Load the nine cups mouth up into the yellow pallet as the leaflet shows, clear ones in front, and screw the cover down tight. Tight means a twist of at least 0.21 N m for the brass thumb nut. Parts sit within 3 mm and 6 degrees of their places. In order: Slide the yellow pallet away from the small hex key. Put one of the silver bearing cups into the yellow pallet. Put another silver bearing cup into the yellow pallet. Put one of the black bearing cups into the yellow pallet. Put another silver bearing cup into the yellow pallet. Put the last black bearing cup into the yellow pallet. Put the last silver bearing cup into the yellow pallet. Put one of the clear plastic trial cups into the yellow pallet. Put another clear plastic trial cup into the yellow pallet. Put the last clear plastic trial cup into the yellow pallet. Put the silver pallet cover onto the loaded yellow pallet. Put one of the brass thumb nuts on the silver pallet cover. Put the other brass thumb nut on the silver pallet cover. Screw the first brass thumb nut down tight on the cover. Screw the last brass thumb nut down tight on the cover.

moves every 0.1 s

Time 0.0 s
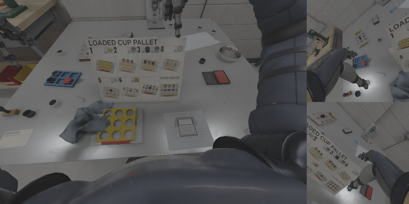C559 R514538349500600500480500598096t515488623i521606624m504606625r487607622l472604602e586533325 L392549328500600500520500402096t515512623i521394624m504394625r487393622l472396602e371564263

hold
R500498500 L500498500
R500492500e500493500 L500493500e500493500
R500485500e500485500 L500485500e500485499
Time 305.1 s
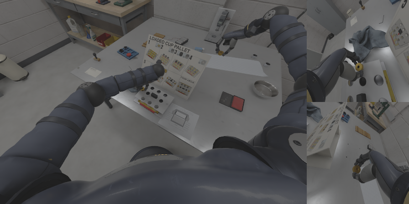C559 R600592395500600500440500580023t515528624i523565625m507567625r490542556l478541551e619555300 L480637361500600500596500471024t515472624i524434625m506434625r490460564l479461557e441577305

L499499500500539500500i499508498m500509497r500500497l501500497
L498499500500548500500i499507498
L499499500500551500500r500500497l500500498
L499499500500551500500m500507498l500500498
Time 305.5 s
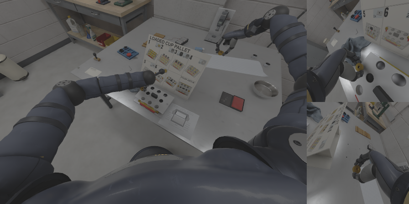C559 R600592395500600500439500580023t515528624i523565625m507567625r490542556l478541551e619555300 L480637361500600500551500414023t516472624i524435625m506435625r490460560l479461554e424574304

L499499500500550499500i499506499m500506498r500499497
L499499500500551499500l500499498e461485490
L500499500500551499500t499485496r500499498
L500499500501549499500t499486496i499505498e473481492
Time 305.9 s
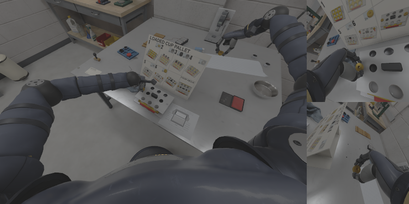C559 R600592395500600500439500580023t515528624i523565625m507567625r490542556l478541551e619555300 L480638361500600499481499402023t516472624i524435625m506435625r490459557l479460552e408568299

L500500500500546499500t498487497m500505498r500499499l500499499
L500499500500541500500t498488497i499504499
L500499500500535499500i499505499r499499499l500499499
L500499501501523499500t500493498i500503499m500503499
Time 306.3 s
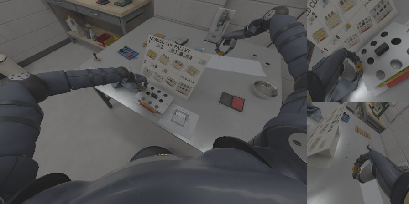C559 R600592395500600500439500580023t515528624i523565625m507567625r490542556l478541551e619555300 L479638361500600499432499427023t515472624i524434625m506434625r490458556l478459551e403561299

L500499501501503499500t501499500i500501500m500501500r500501500l500501500
L500500500500485499500t501501500i500498500m500499500l500501501
L500500500500472500500t500502500i500497500m500497500e499516496
L500500500500462500500t500502500i500497500m500497500
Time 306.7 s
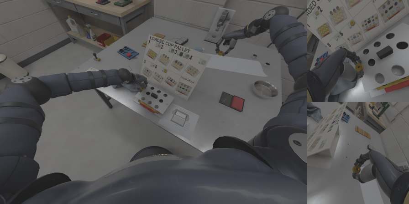C559 R600592395500600500439500580023t515528624i523565625m507567625r490542556l478541551e619555300 L480638361500600500446500416027t516475624i524433625m506433625r490459557l478460551e403563298

L500500500500455500500
L500499500500451500500t500502500m500498500r500500502l501500502
L501499500500449500500i500499500r500501504l501500503e533517510
L501500500500448501500t499501500i500499500r500500507l500501503
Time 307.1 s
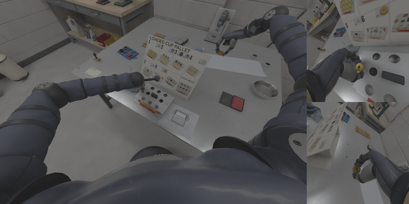C559 R600592395500600500439500580023t515528624i523565625m507567625r490542556l478541551e619555300 L479637361501600500523499403032t516477624i524430625m506430625r490460560l479460554e411572300

L501500500500448501500i500499500m500499500r500500505l500501505e544512511
L501500499500448501500t499495500i500504500m500505500r500500505l500501505
L500500500500449501500m500505500l501500504
L500501499499452501500t500498500i500504500e548508504
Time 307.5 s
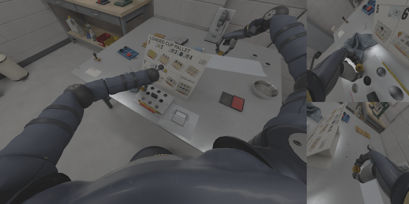C559 R600592395500600500439500580023t515528624i523565625m507567625r490542556l478541551e619555300 L479637362501600501578499437027t514475625i524433625m506433625r490460565l478461559e430578303

L500501499499460501500t501496499i499499500m500499500e541499504
L501500499499472501500t502490497i499501499m500502498r500499498l500500498e529493504
L500499499500491501500t502486496i499504499m500504498r500500497
L499499500500510500500l501500497
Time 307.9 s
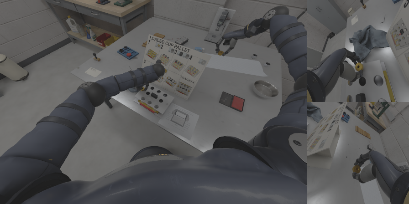C559 R600592395500600500439500580023t515528624i523565625m507567625r490542556l478541551e619555300 L480638361500600500596500473024t514472624i523433625m506433625r490460564l479461558e442577305

L499499500500530500500t502488497i499506499m500506498r500500497
L499499500500543500500t501486497i499507498m500507498r500500497l501499498
L499499501500549500500t501485496r500500497l500500498
L499499501500551500500t501484496r500500497l500500498
